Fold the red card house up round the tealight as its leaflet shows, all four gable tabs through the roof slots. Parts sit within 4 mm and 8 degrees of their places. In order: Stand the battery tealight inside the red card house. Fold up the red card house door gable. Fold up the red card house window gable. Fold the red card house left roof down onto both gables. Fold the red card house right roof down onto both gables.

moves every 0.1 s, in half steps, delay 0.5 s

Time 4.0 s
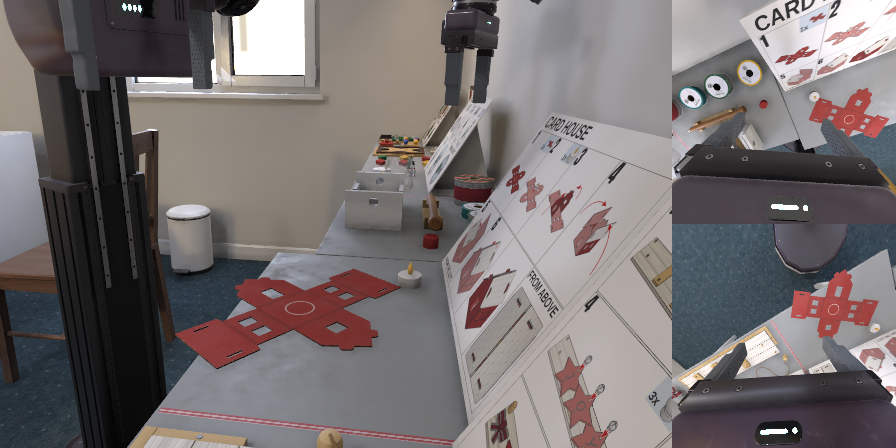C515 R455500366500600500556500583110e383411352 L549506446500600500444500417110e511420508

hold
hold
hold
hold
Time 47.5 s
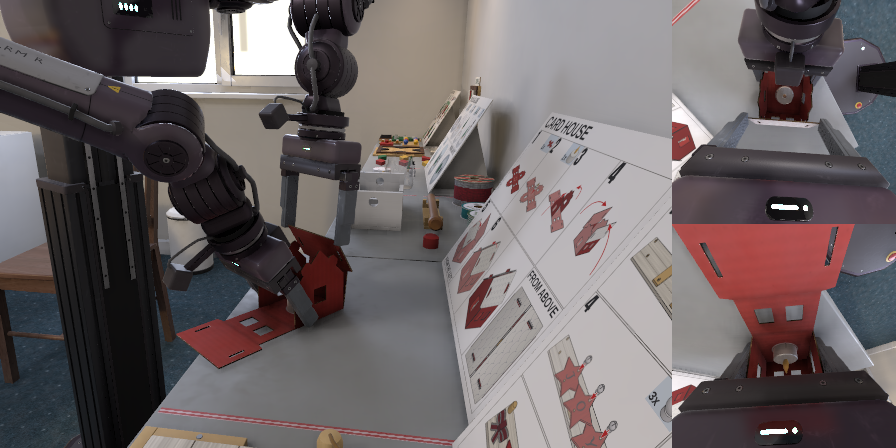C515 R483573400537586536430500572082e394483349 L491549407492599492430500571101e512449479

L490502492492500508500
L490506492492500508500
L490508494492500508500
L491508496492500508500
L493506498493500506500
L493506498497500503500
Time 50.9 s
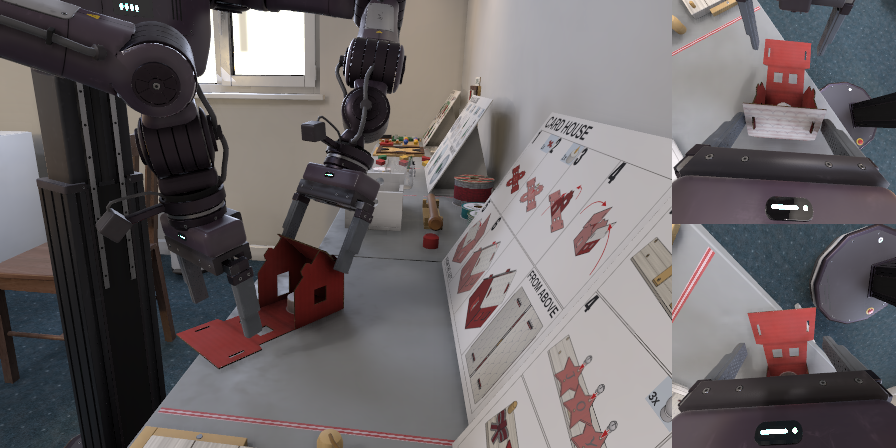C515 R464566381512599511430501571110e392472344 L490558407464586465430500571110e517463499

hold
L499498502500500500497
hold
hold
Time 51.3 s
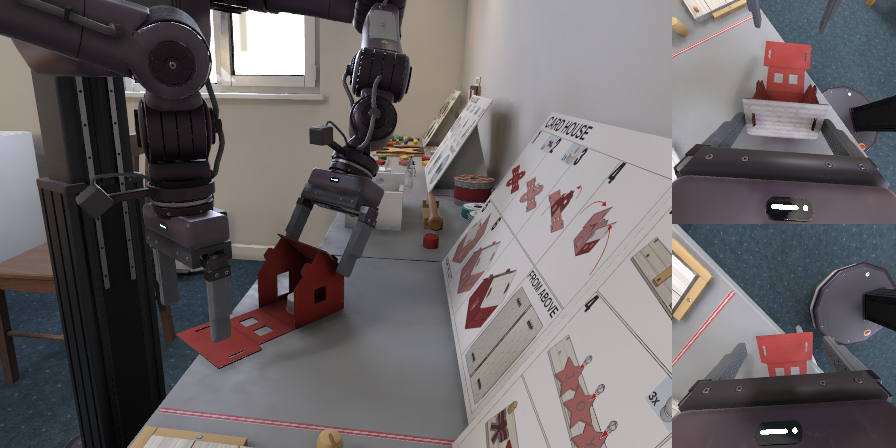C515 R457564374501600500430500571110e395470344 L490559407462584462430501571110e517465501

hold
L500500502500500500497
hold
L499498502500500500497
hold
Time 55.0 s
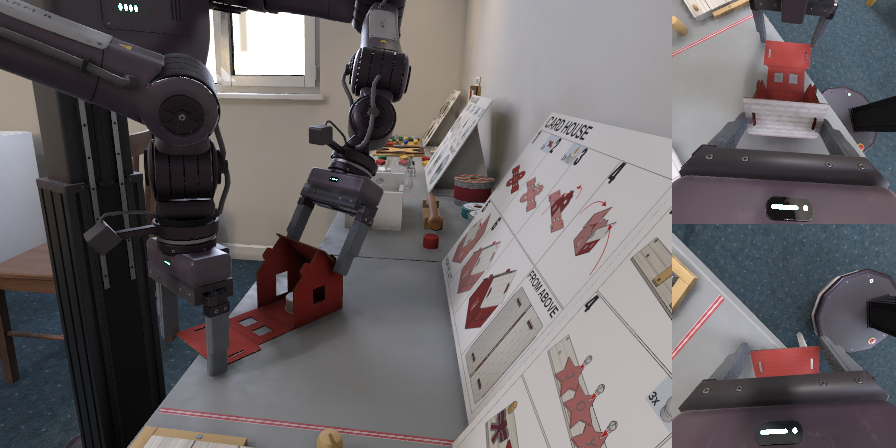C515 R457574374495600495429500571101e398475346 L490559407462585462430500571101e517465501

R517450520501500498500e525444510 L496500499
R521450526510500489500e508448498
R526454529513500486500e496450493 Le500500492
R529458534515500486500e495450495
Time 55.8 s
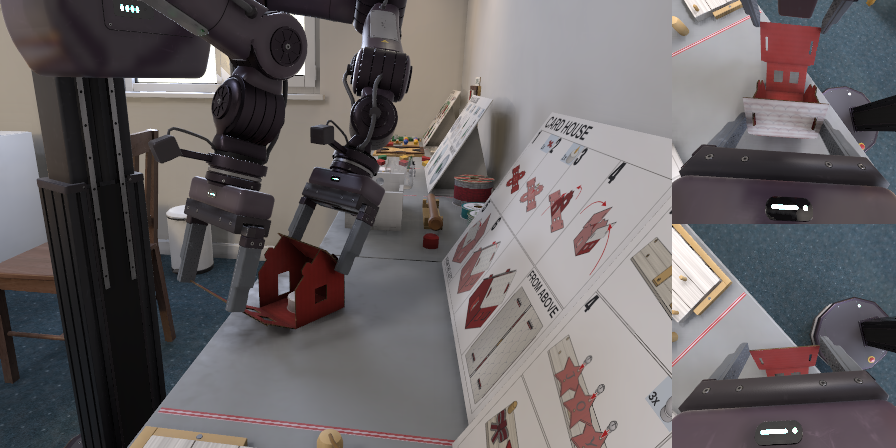C515 R462557379479596479430501571102e426455356 L491559407462584462430501571101e517465501

R534492539517500484500
R532496537517500486500
R529500534515500486500
R524504529512500489500
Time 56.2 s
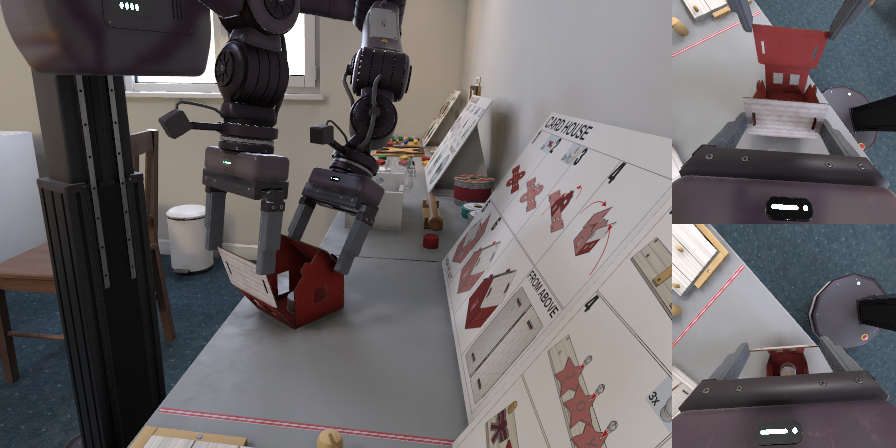C515 R470550387491599491430500571102e425445355 L490559407462584462430501571101e517464500

R516506523510500491500
R507504513507500494500
hold
hold
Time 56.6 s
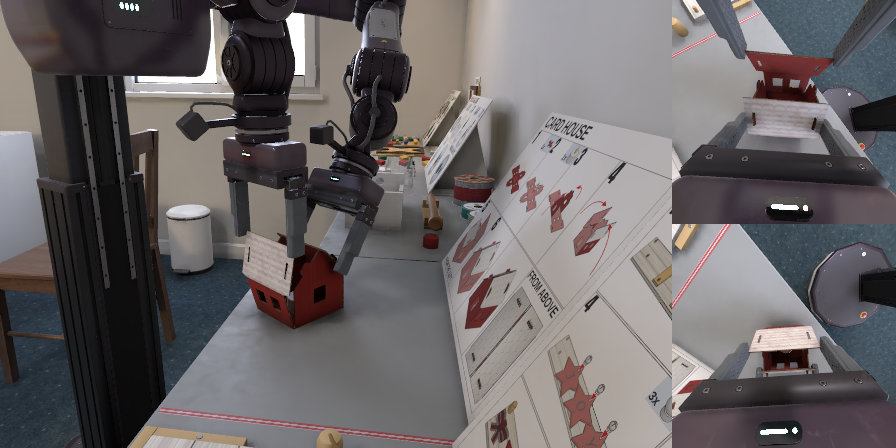C515 R478548395503600503429500571102e422446354 L490559407462584462430501572101e517464500

hold
R496502501
hold
hold
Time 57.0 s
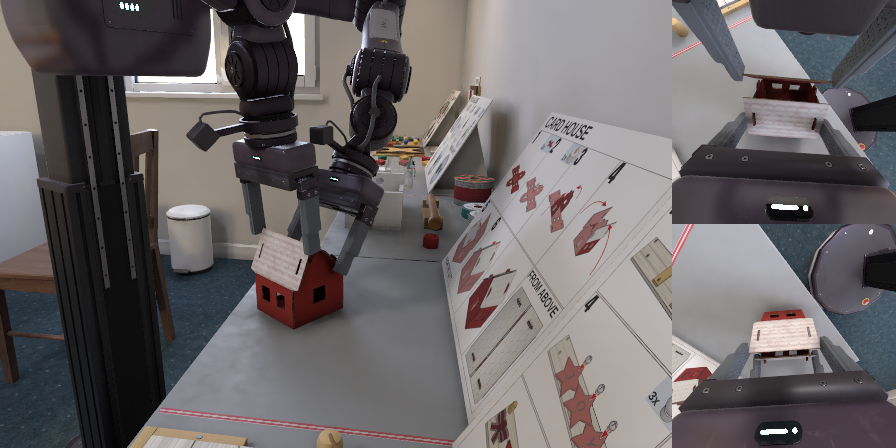C515 R482548399509599508429500571101e421449353 L490559407462584462430501572101e517464501

hold
R496504501502500500500
R499506502503500497500
R501506506503500497500
R504506509503500497500
R505508511505500495500
R507510511508500492500
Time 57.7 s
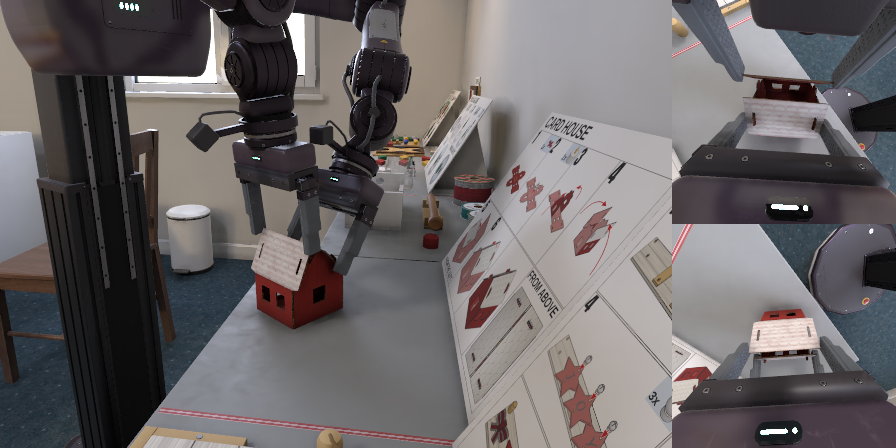C515 R482549399509599509429500571101e421449353 L490559407462584462430501572101e517464500

R504510509508500492500
R504508509507500494500
R502508508505500495500 L500498500
R502510510
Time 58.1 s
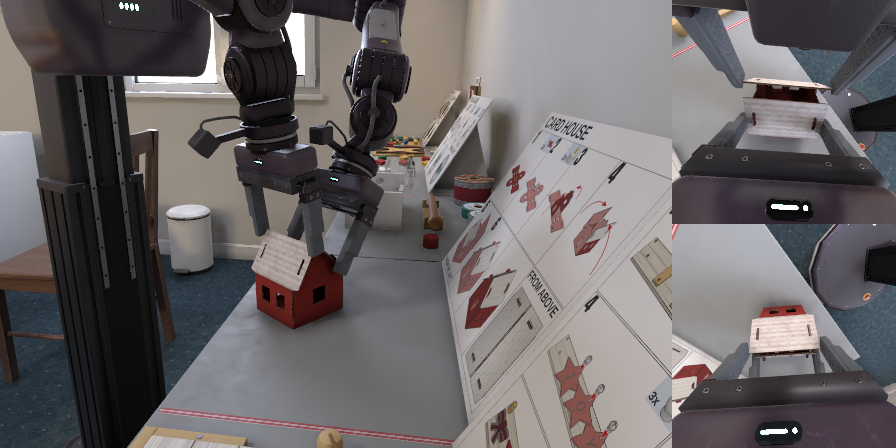C515 R483550400512599511429500571102e420450352 L490559407462584462430501572101e517464500

R502510508502500500500
R500508508
R499506504
hold
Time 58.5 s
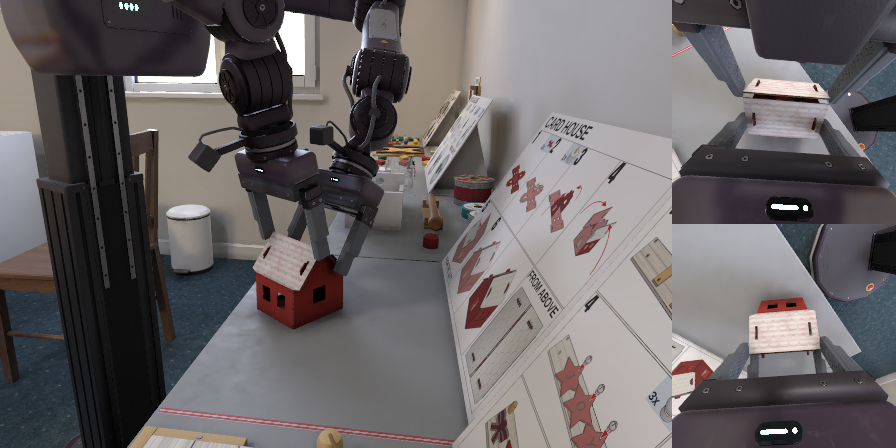C515 R485551402517597517429500571102e418452351 L490559407462584462430501571101e517464500

hold
hold
hold
R497504505500500500508 L498498499500500500509
hold
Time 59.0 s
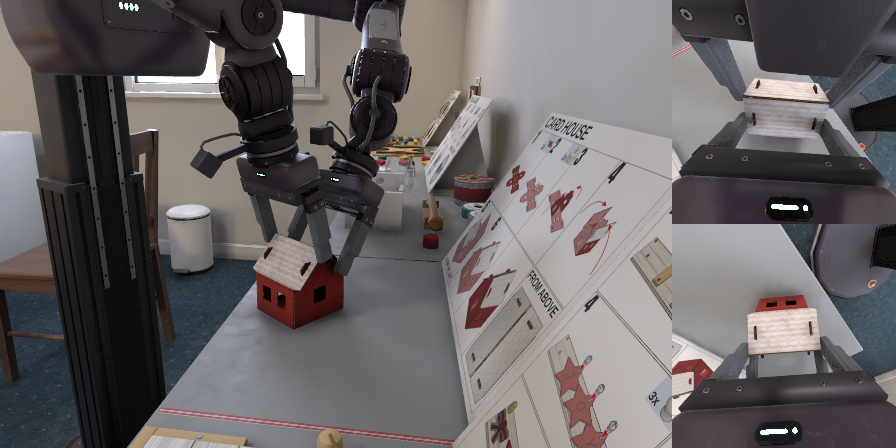C515 R485552402518597517430501571102e418454351 L490559407462584462430501571101e517464501

hold
hold
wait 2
R496490499 L501490506
R493476496 L507478511
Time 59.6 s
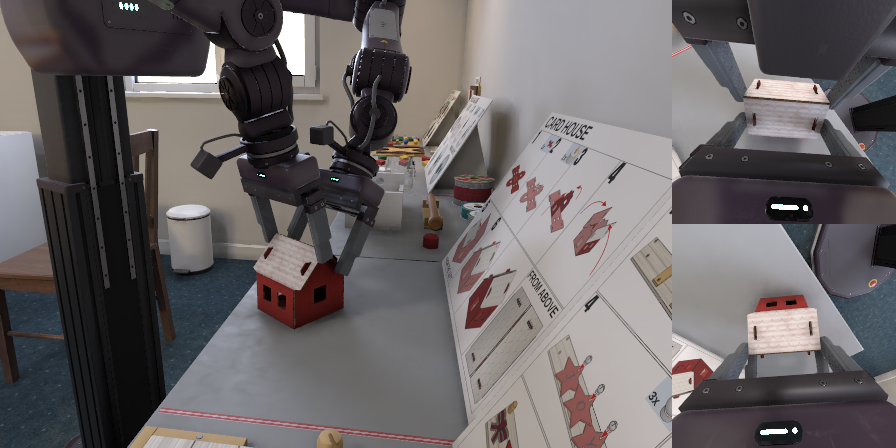C515 R486552403519597517430501571102e418454351 L490559407462584462430501571110e517464500

R490452492 L515458519
R485428487 L526438529
R482414486 L531426534
R482414486 L531424536
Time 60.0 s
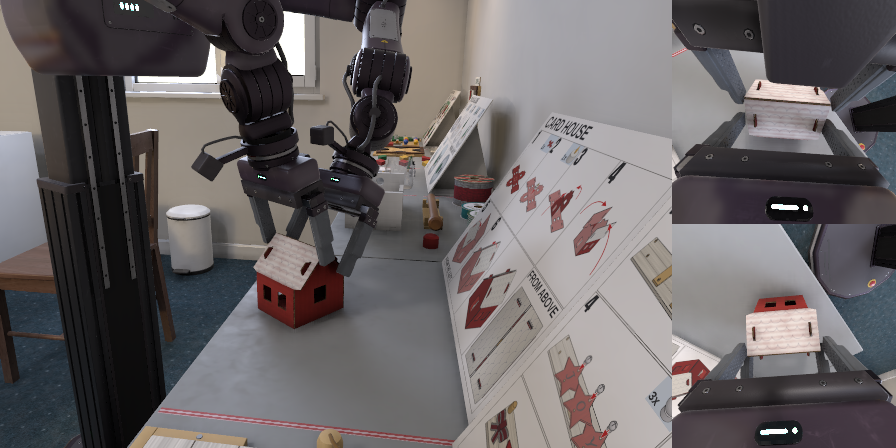C515 R485553403518597518430500571110e418454351 L490559407462584462430500571110e517464500

R485428487 L526436531
R489450490 L519456520
R495472495 L509478510
L503492503
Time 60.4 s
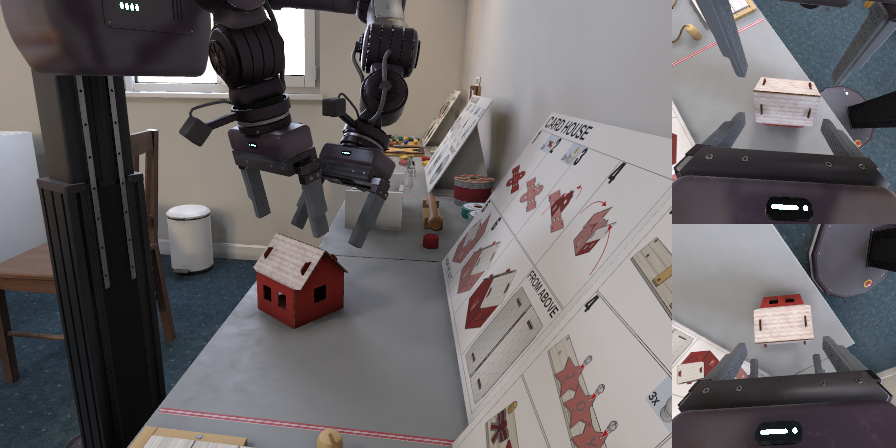C515 R483541401519597518430501571110e414449349 L495548412462584462430501571110e518459506

R498498500
L498498500
hold
hold
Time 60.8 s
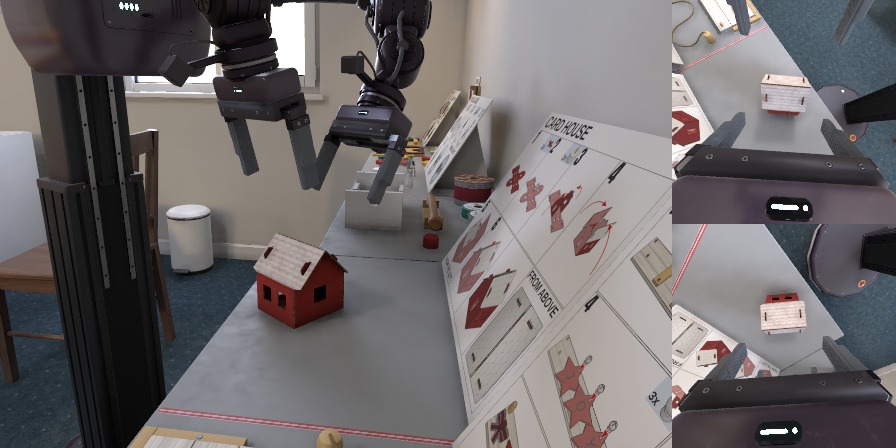C515 R480527398519597518430501571110e408443346 L501536417462584462430501571110e518452515

hold
R496500501
hold
hold
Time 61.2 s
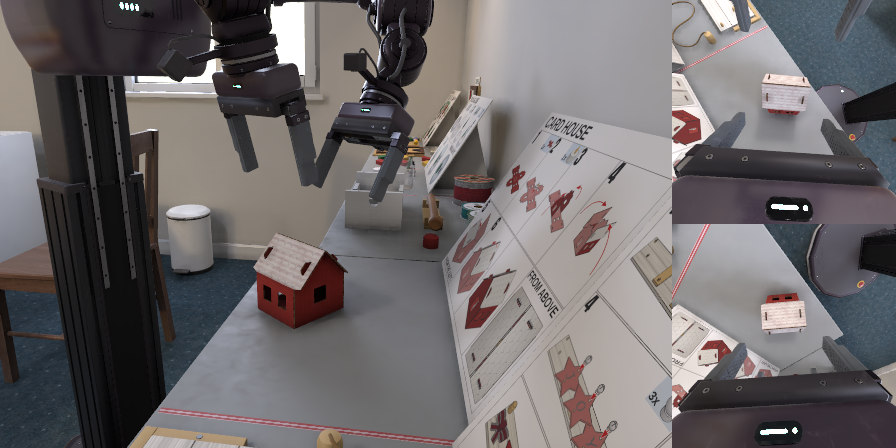C515 R480526398518597518430500571110e407442346 L501536417462584462430500571110e518452515

hold
hold
hold
hold
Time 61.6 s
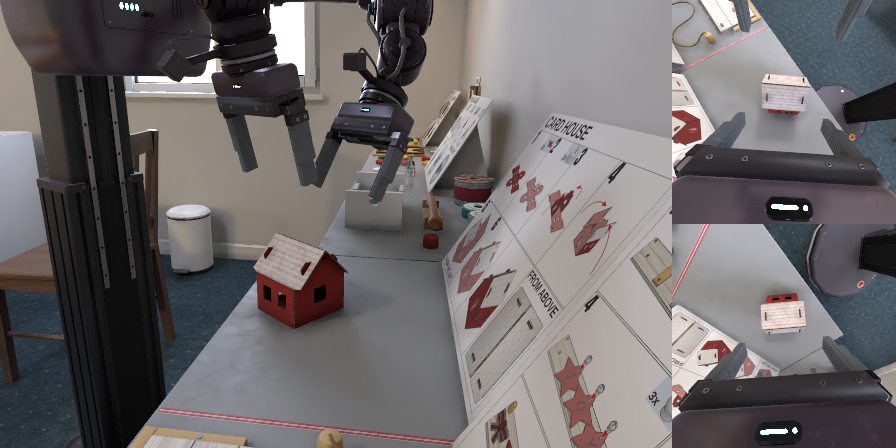C515 R480526398518597518430500571110e407442346 L501536417462584462430500571110e518452515

hold
hold
hold
hold
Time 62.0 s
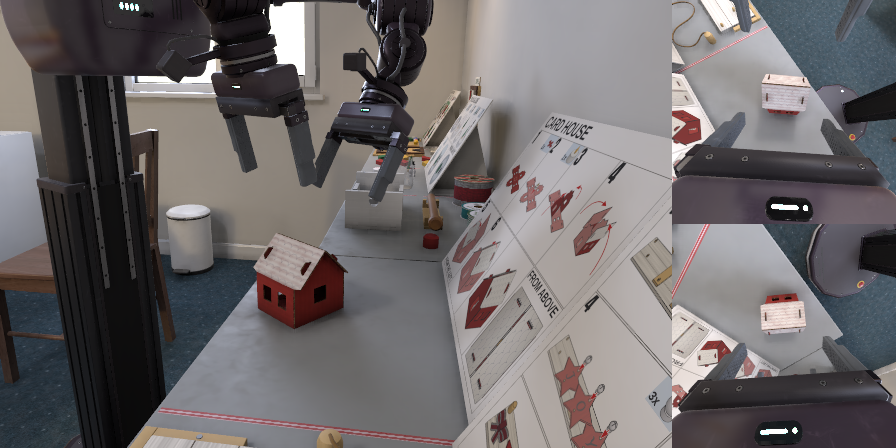C515 R480527398518597518430500571110e407442346 L501536417462584462430500571110e518452515

done
